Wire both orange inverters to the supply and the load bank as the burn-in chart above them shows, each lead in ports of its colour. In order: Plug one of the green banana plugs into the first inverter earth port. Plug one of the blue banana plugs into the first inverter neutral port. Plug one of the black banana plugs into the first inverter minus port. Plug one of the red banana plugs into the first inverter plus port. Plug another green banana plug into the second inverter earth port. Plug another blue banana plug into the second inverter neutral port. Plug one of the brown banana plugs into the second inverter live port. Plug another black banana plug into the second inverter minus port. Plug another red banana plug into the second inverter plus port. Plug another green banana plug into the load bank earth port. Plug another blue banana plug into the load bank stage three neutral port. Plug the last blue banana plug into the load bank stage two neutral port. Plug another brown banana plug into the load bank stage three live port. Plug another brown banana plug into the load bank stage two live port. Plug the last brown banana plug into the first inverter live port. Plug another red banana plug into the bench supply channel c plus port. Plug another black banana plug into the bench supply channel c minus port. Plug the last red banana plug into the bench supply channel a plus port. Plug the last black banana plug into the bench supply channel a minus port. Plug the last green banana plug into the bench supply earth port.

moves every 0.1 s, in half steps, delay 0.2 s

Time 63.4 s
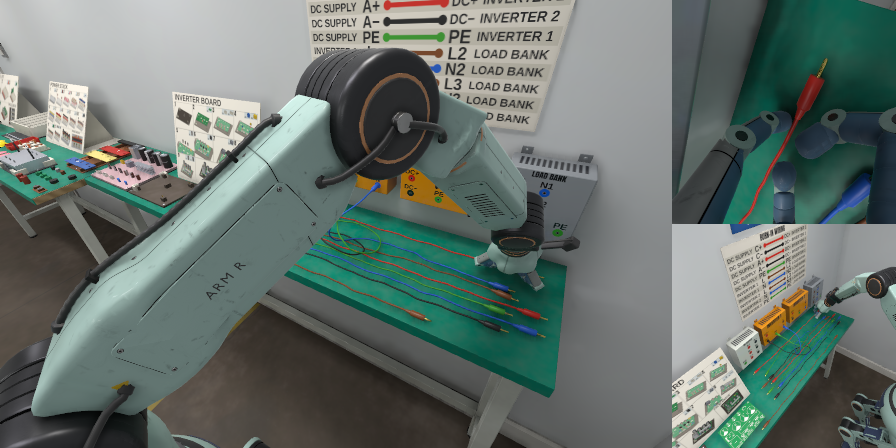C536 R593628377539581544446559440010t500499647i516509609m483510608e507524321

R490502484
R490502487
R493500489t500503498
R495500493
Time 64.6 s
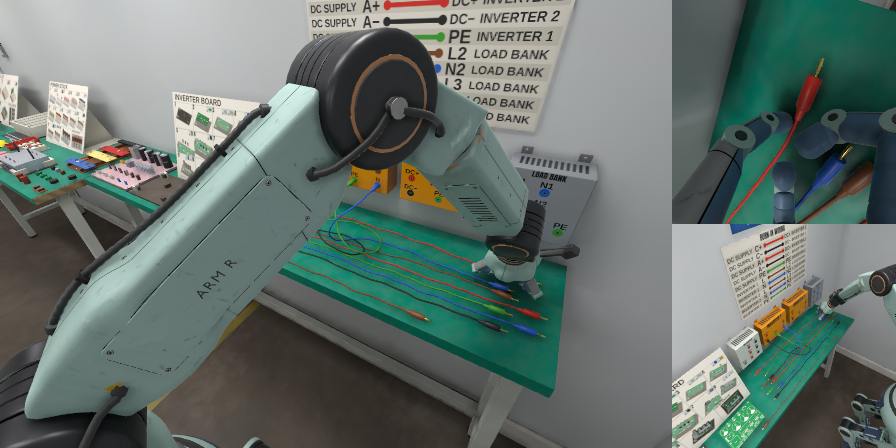C536 R590628373539581544446559440010t500500646i516509609m483510608e506521319

Rt500502500
R500500500
R497492497
R495484493
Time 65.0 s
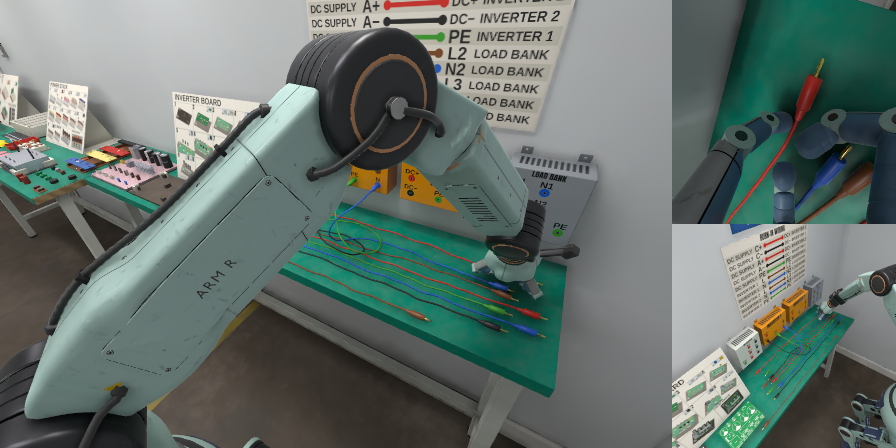C536 R590628373539581544446559440010t500500647i516509609m483510608e506521319

R492476485t500499500
R486468476
R480458468
R475452461
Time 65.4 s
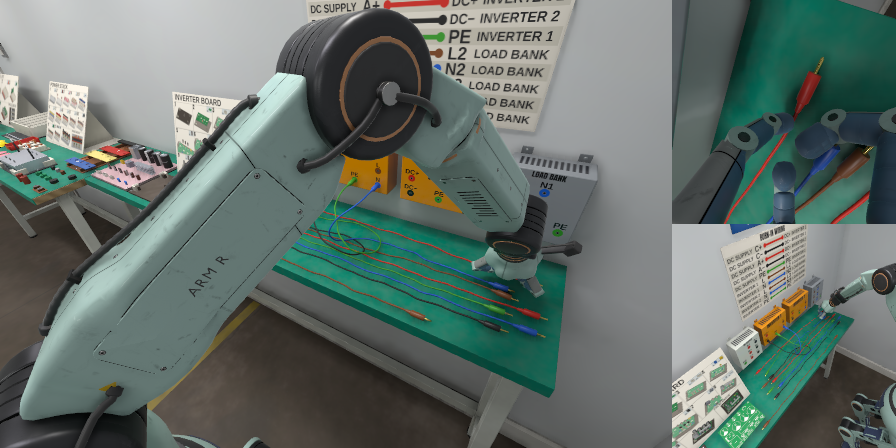C536 R589624370539581544446559440010t500501647i516509609m483510608e504518318

R472450459
R472450459
R473450457
R475454461
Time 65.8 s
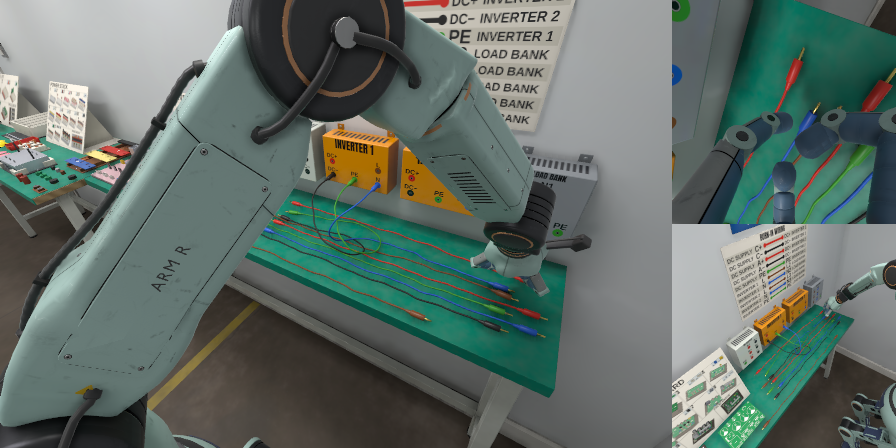C536 R583614362539581544446559440010t500500647i516509609m483510608e498508313

R485474477
hold
hold
hold
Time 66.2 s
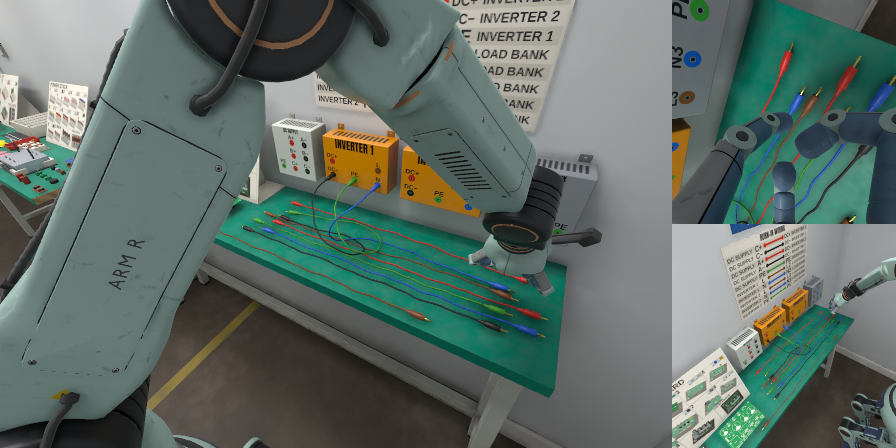C536 R579606355539581544446559440010t500500647i516509609m483510608e490501308

Rt500499501i501500501m500500501
Rt500486505i504502513m497502513
R500500500t500461508i520511532m481511532
Rt500439505i542524537m458524537
Rt500435496i550529524m450528524
